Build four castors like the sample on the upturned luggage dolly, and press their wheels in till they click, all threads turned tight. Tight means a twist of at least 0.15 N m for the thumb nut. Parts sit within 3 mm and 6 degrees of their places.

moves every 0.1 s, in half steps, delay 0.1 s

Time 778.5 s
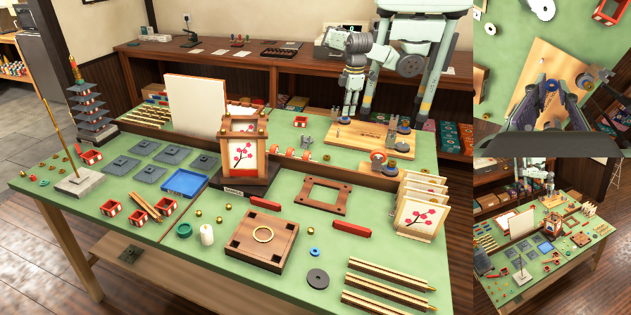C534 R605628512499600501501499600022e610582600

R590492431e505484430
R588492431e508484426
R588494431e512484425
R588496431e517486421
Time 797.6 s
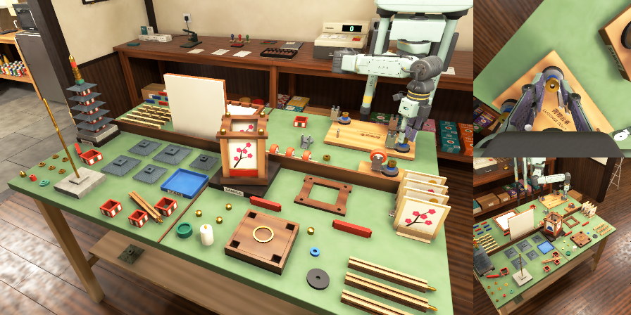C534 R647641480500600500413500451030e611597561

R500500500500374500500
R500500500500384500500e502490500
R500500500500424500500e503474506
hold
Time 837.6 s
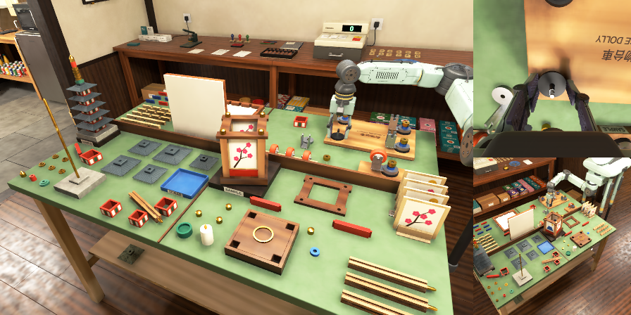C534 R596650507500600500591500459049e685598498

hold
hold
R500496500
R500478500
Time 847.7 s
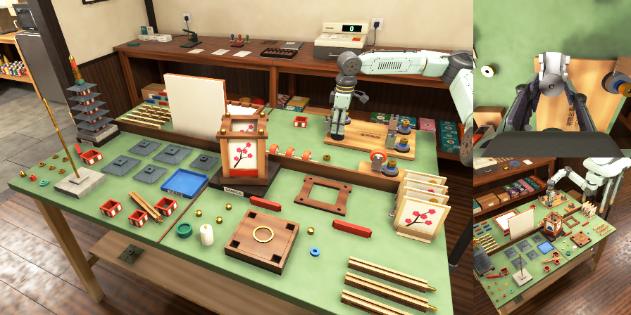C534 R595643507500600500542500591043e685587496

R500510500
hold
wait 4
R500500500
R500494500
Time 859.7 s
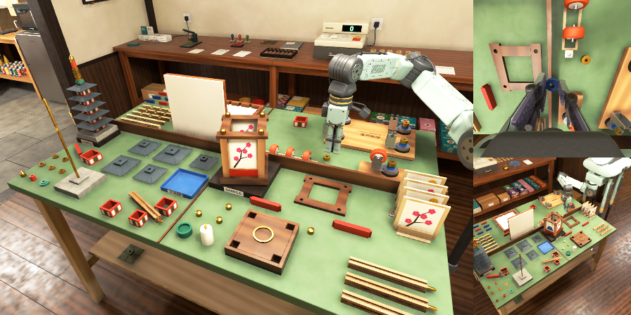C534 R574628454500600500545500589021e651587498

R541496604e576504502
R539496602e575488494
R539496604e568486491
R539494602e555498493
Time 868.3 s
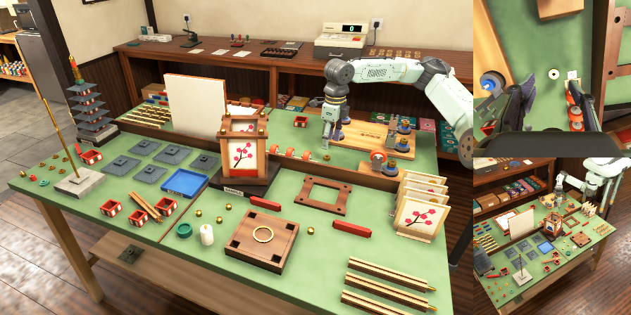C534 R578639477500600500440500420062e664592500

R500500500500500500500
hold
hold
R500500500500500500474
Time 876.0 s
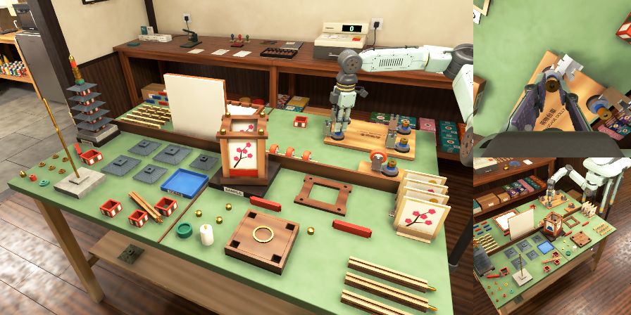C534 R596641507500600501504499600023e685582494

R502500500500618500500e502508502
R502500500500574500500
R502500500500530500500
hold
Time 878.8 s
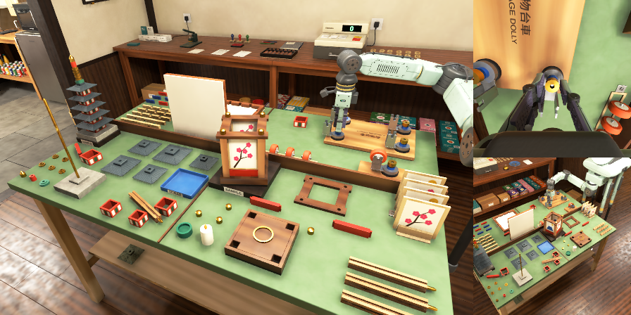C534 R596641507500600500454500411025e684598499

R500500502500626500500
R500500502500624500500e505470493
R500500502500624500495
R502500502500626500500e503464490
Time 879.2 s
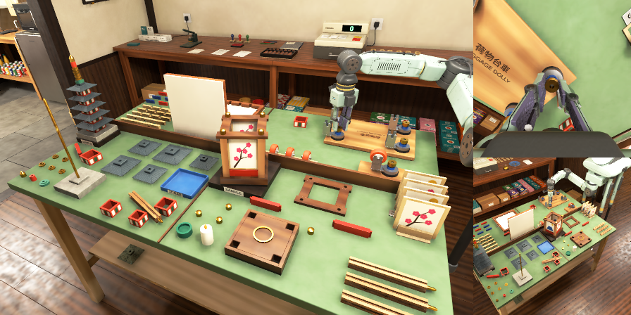C534 R596641507500600499405500470024e685592497

R502500500500626500500
R502500500500626498500e502462488
R502498500500626498500
R502498500500626498500
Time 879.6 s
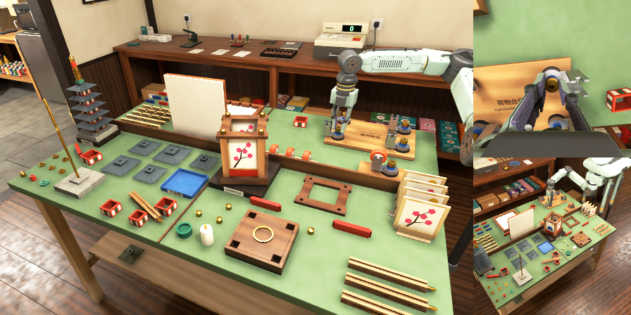C534 R596641507500600500424500565023e685586495

R502498500500626498500e498492498
R502498500500626498500
R502498500500624500500e500506502
R502498500500626500500
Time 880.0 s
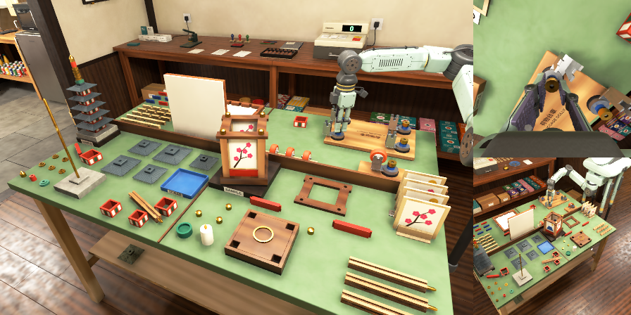C534 R596642507500600500504500600023e685582494

R502498500500618500500
R502498500500574500500e498498500
R502498500500532500500
hold
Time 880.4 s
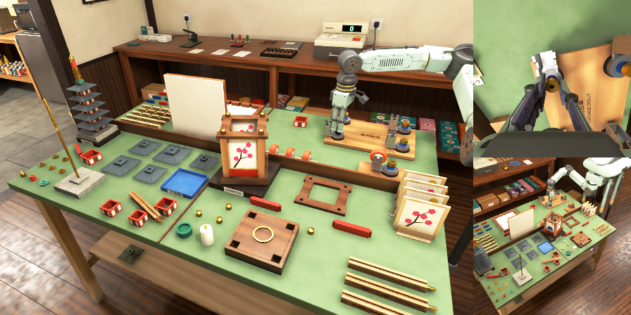C534 R596642507500600501564500577023e686582494

hold
R500498498500448500510e499512504
R500498498500398500506
R502500500500376500500e498538512
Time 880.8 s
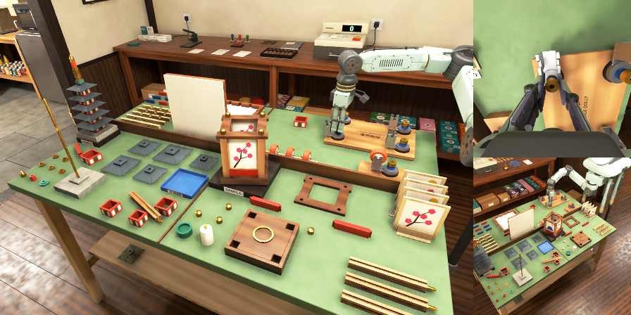C534 R596641507500600500547500588027e686583495

R500500500500376498500e499532510
R500500500500374498500e495528509
R500500500500374500500
R500500500500376500500e495528507
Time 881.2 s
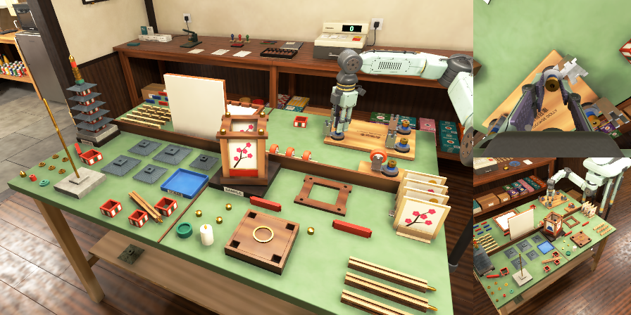C534 R596641507500600500460500592030e685591497

R500502500500374500500
R498500500500374500500e495522505
R500500500500374500500e500500500
R500500500500376500500e498486498
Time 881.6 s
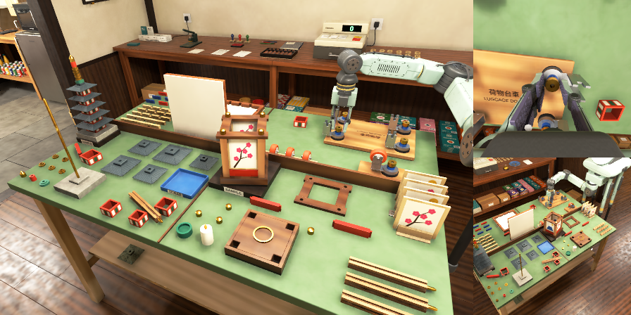C534 R596641507500600500403500526030e684597498

R500500500500376500500e500500500
R500500500500374500500e500510502
R500500500500376500500e502494498
R500500500500372500500e502494498
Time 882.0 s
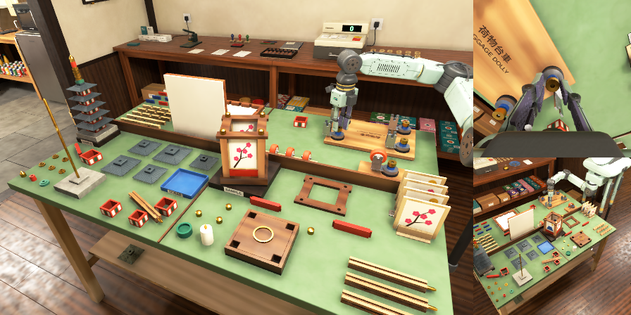C534 R596641507500600500419500441030e684596498

R500500500500382500500
R500500500500426500500
hold
hold
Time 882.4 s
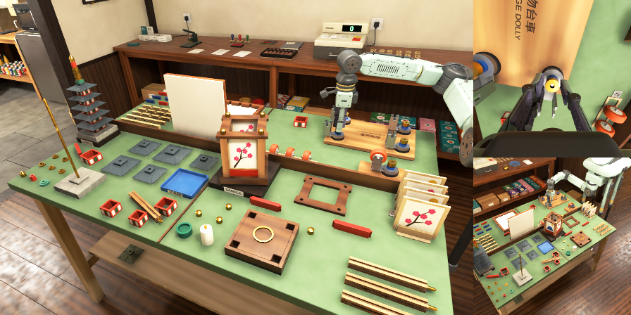C534 R596641507500600500472500404030e684598499

R500500500500500500500
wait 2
R500500500500550500490e504484497
R500500500500600500500e505474495
R500500500500622500500e505468493
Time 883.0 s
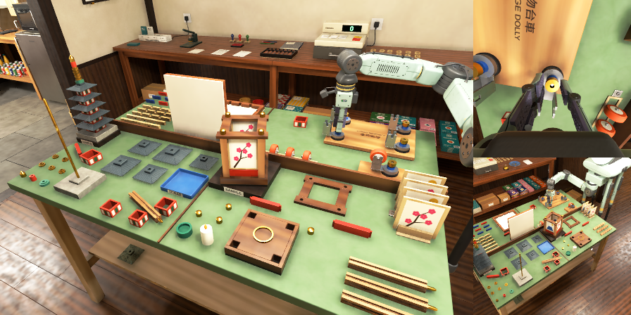C534 R596641507500600500462500407029e684597498

R500500500500626500500
R500500500500624500500e505474493
R500500500500624500495e505468491
R500500500500626500500
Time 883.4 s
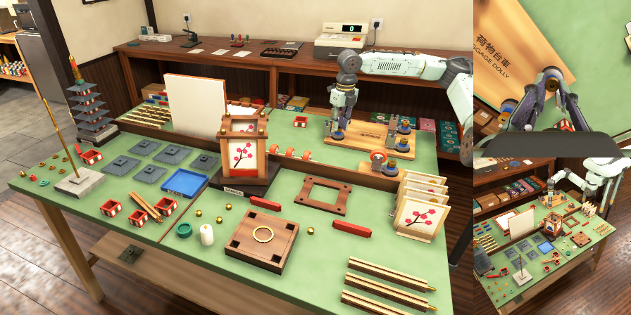C534 R596641507500600500404500471024e685591497

R500500500500626500500e499466490
R500500500500624500500e502458486
R500500500500626500500
R500500500500624500500e500496498
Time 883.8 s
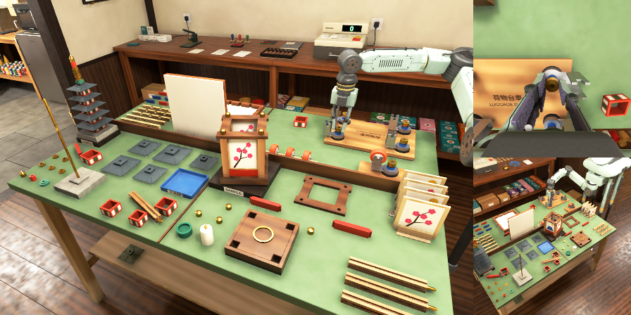C534 R596641507500600500418500557024e686584495

R500500500500624500500
R500500500500624500500e499510504
R500500500500624500500
R500500500500626500500e500498500
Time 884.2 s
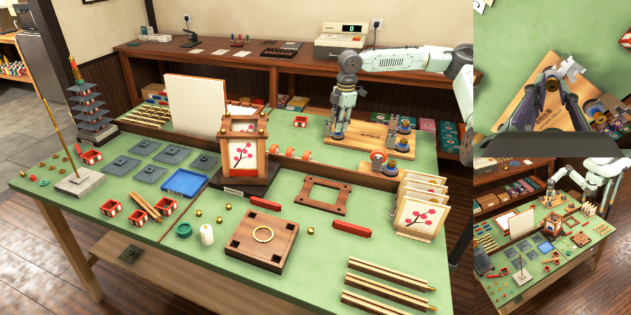C534 R596641507500600500493500600024e686583494

R500500500500618500500e500500500
R500500500500576500500
hold
hold
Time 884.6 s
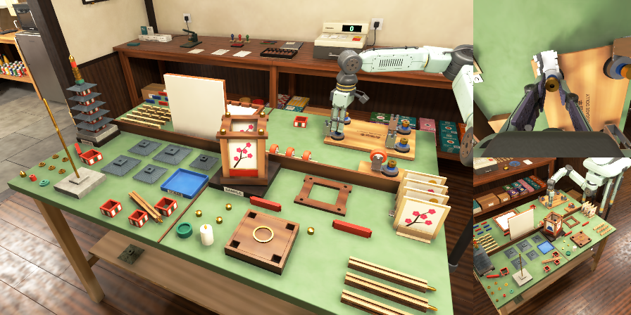C534 R596641507500600500564500577024e685583494

R502500500500500500500
R500500500500492500510
R500500500500450500506
R500500500500404500500e499530510
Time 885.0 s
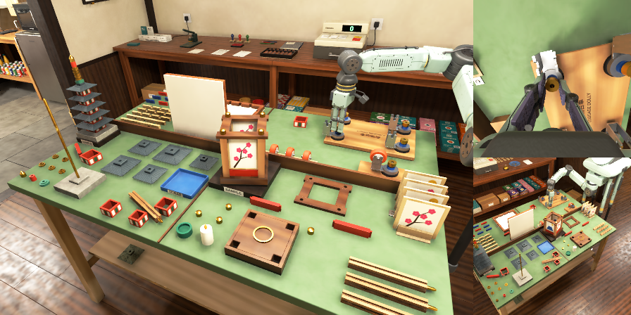C534 R596641507500600501564500577024e685583494

R500500500498382500500
R500500500500378500500e497532510
R500500500500376500500
R500500500500376500500e497528508
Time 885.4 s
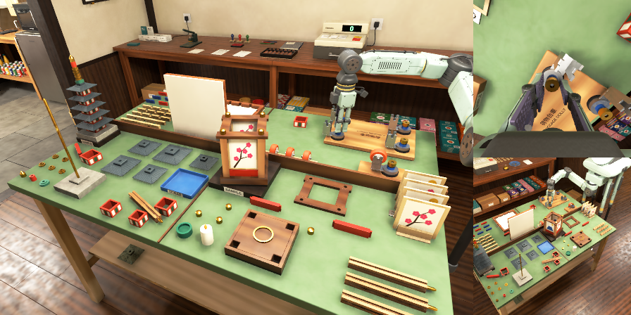C534 R596641507500600500482500598030e685590497

R500500500500374500500
R500500500502376500500e495522505
R500500500502374500500
R500500500500376500500e502494498
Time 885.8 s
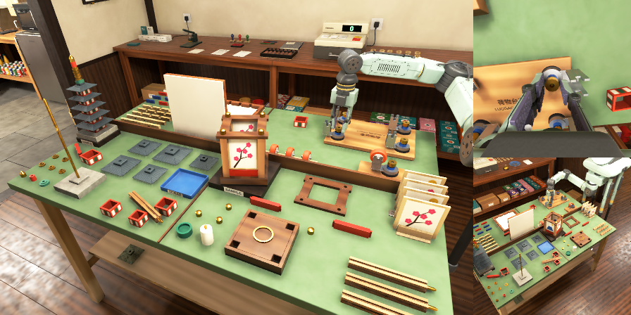C534 R596641507500600500411500546030e685596498

R500500500500376500500e498486498
R500500500500374500500e500498500
R500502500500374500500e498506502
R500502500500376500500e500492498
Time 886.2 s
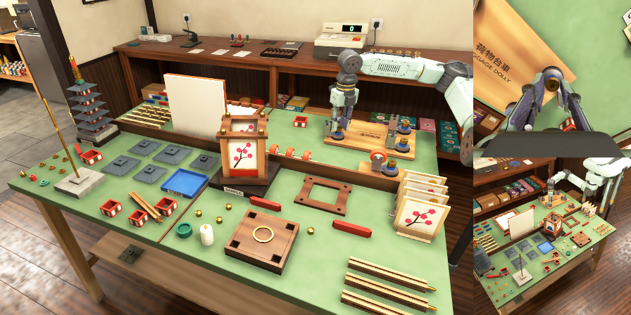C534 R596641507500600500409500459030e684596498

R500498500500376500500e500500500
R500498500500382500500e496514503
R500500500500426500500
R500502500500472500500
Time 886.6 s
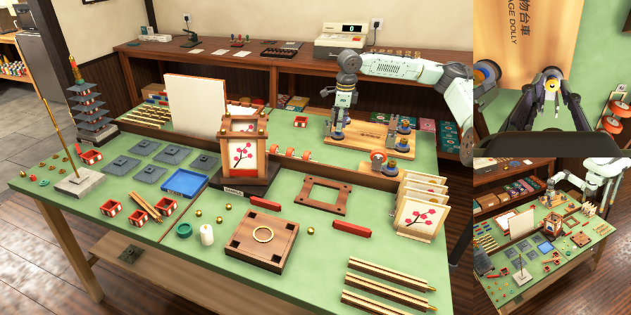C534 R596641507500600500469500405030e684597498

hold
R500500500500500500500
R500500500500508500490
R500500500500550500500e504486497
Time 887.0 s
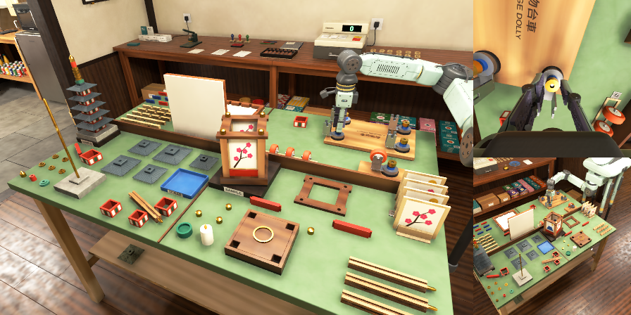C534 R596641507500600500474500403030e684598499

R500500500500596500500
R500498502500620500500e503474494
R502498502500626500500e505468493
R502498502500626500495
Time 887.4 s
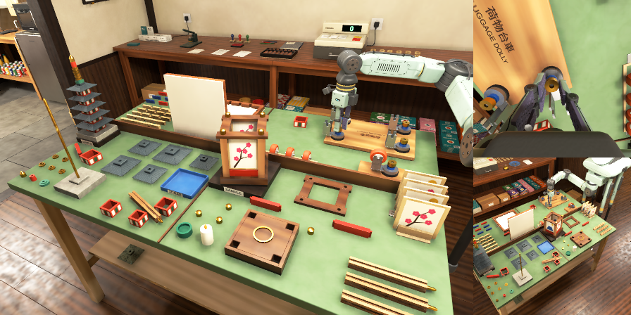C534 R596641507500600499420499440024e685595498

R502498502500628498500e503466490
R502498500500624498500
R502498500500626498500e502462488
R502498500500626498500
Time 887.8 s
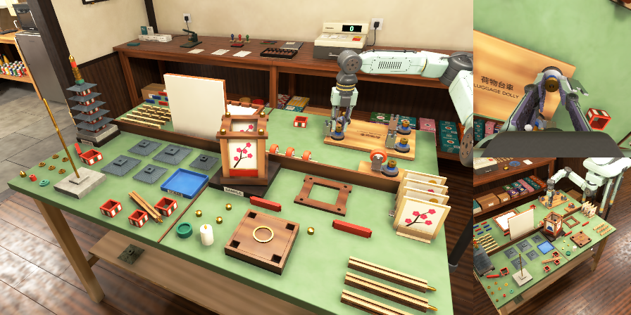C534 R596642507500600500403500525024e685589496

R502498500500628498500e500460488
R502498500500628498500e501486496
R502498500500626498500
R502498500500626500500e500496498
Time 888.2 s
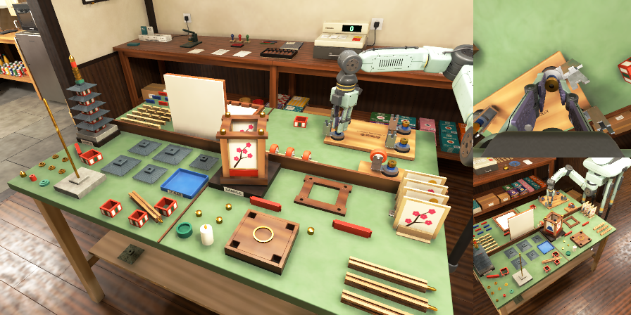C534 R596642507500600500460500592024e685583494

R502498498500628500500e500500500
R502498498500626500500
R500498498498616500500e498504502
R500498498498574500500
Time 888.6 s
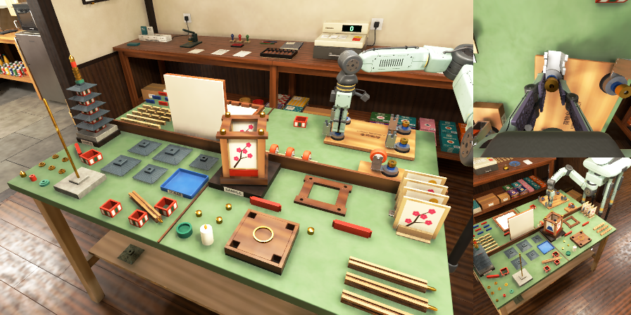C534 R596642507500600501547500588024e686582494

hold
R500498500500506500500
hold
hold
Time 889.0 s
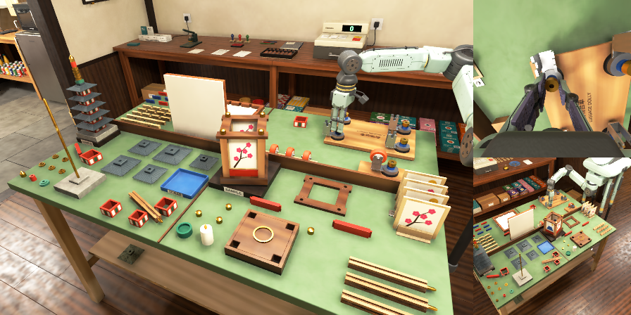C534 R596642507500600500566500575024e685583494

hold
hold
R500496498
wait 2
R500496498500450500510
R500496498500400500506
R500498500500376500500e498538512
R500500502500372500500
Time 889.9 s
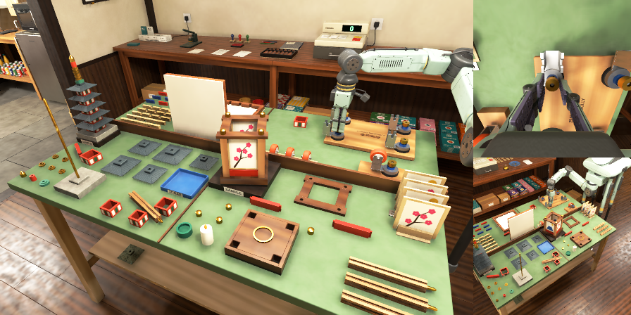C534 R596641507500600500538500593030e686587496

R500500500500374500500e495532509
R500500500500374500500e495526507
R500502500500372498500
R500502500500376500500e497524506
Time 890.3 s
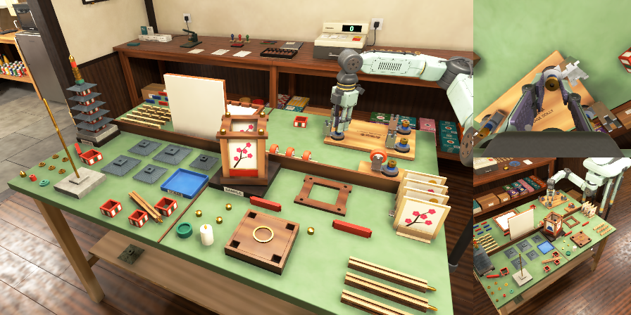C534 R596641507499600500460500592030e685593497

R500500500500374500500e498508502
R500500500500374500500e500490498
R500500500500376500500e500498500
R500500500500374500500e502512502
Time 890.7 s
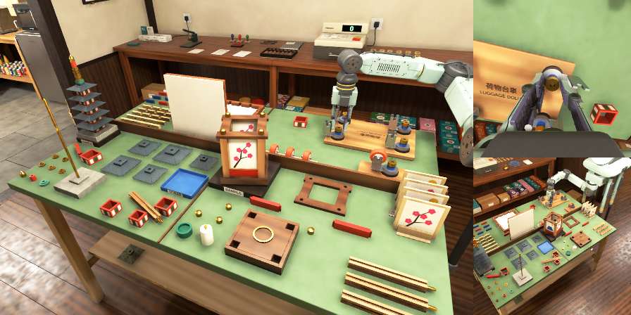C534 R596641507500600500401500516030e684595498

R500500500500372500500e502494498
R498500500500374500500e500490498
R500498500500376500500
R500500500500382500500e495524505
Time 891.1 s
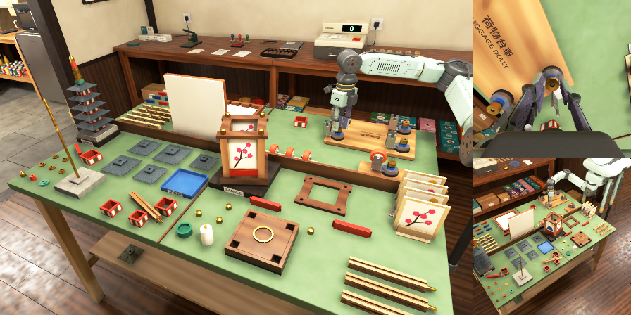C534 R596641507500600500427500432030e684595498

R500502500500422500500
hold
R500500500500496500500
hold
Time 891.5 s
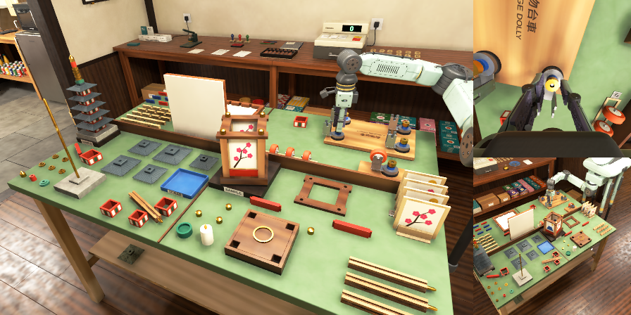C534 R596641507500600500474500403030e684598499

R500500500500508500490
R500500500500550500500e506488497
R500500500500596500500
R500498500500620500500e509474493
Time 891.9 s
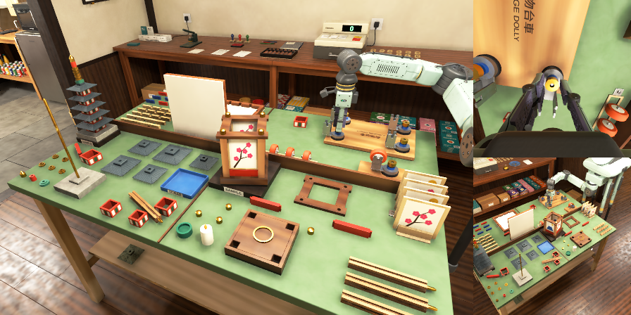C534 R596641507500600500461500408026e684597499

R502498500500624500500
R502498500500624500500e503468492
R502498500500624500495
R502498500500624500500e503464490
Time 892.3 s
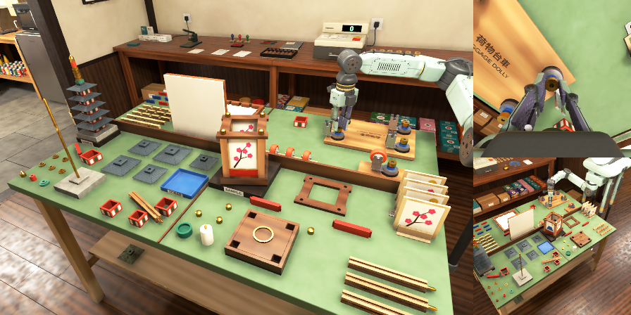C534 R596641507500600500404500471024e685592497

R502498500500624498500
R502498500500626498500e502462488
R502498500500624500500e500460486
R502498500500624500500e499472490
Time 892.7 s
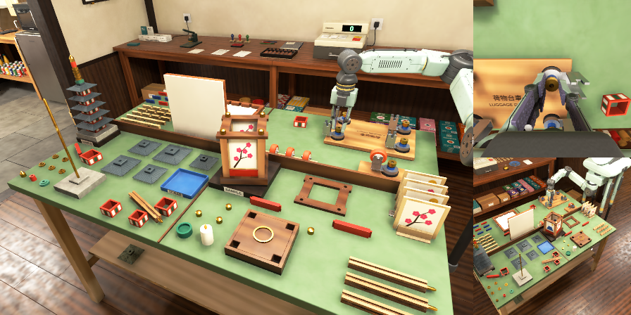C534 R596641507500600500418500557023e685586495

R502498498500626498500e498492498
R502498498500628498500
R502498498498626500500e500504502
R500498498498626500500
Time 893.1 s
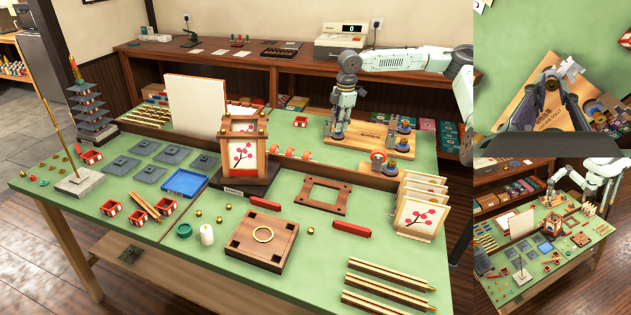C534 R596641507500600500493500600023e685582494

R500498498500616500500e499510504
R500498498500576500500
hold
hold
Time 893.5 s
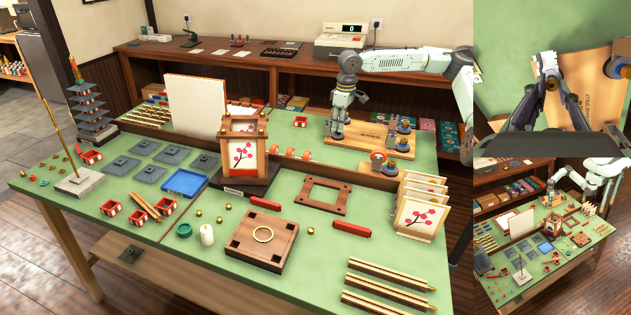C534 R596641507500600501564500577023e686584495

R500498498500500500500
hold
hold
R500498498498456500510
R500498498498410500506
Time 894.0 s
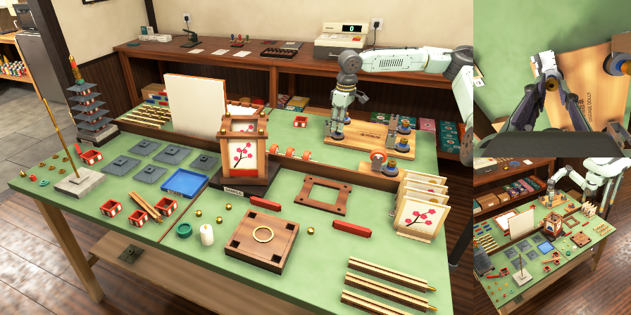C534 R596641507500600501564500577023e686583495

R500498498500386500500e499534510
R500500502500388500500
R500500500500388500500e497526508
R500500500500388500500
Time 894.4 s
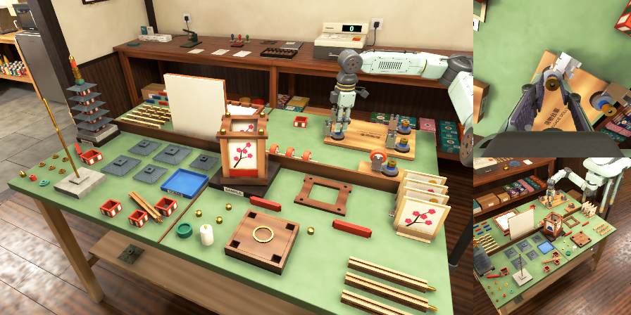C534 R596641507500600500491500600030e685590497

R500500500500388500500e497522506
R500500500500388500500
R500500500502388500500e495524505
R500502500500388500500e500500500
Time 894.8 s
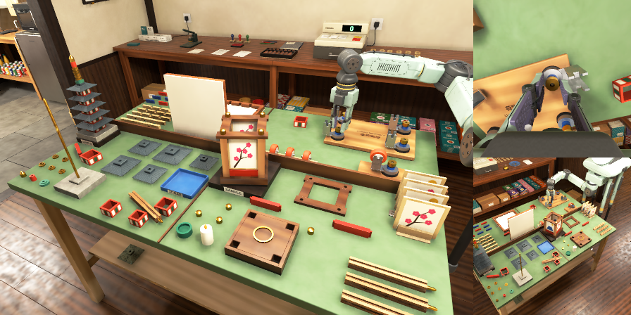C534 R596641507500600500422500563030e685596498

R500500500500386500500e498486498
R500498500500390500500e498496500
R500500500500386500500e497516504
R500502500500388500500e502494498
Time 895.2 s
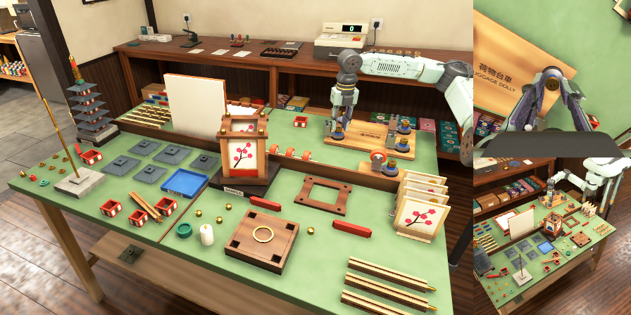C534 R596641507500600500400500496030e684596498

R500500500500386500500e504486497
R500498500500394500500
R500500500500434500500
hold
